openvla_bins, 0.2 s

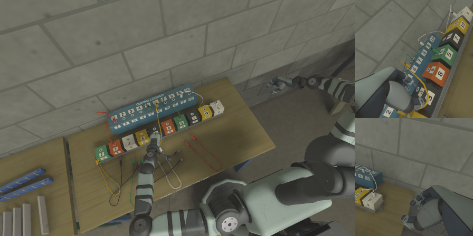R 495 -153 993, -51 52 69, -24 -85 47, 15, tips 13 20 104, 12 59 106, 6 36 62, -8 34 55. L -106 121 1062, 4 12 99, 0 99 -12, 14, tips 12 -21 104, 13 -59 105, 6 -36 62, -8 -34 56. Base. Camera 1915, -6 -46 -89

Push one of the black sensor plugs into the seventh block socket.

128 128 128 128 128 128 48 128 128 128 128 128 128 128 128 128 128 128 128 135 147 126 126 142 102 50 128 128 128 128 128 128 128 128 128 128 128 128 128 128 128
